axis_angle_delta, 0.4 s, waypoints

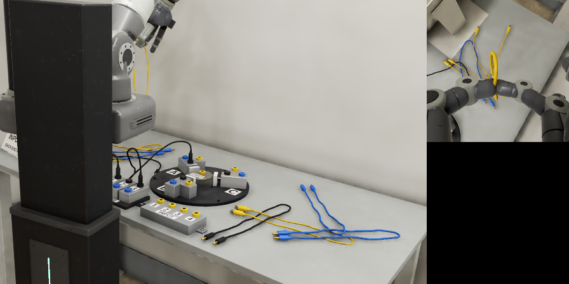R 688 292 403, -14 48 -87, 96 28 0, 0, tips 0 -13 157, 30 94 177, 0 5 159, -30 95 176. Base. Camera -954 -729 636, 88 37 -30, 41 -91 6

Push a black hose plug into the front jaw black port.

position: 0.0 0.0 0.0; gripper: 0.0; thumb: 0.0 0.7 -0.4; index: 0.0 0.0 0.0; middle: 0.0 -1.2 -0.7; ring: 0.0 -0.1 0.0
base: 0.0 0.0 0.0
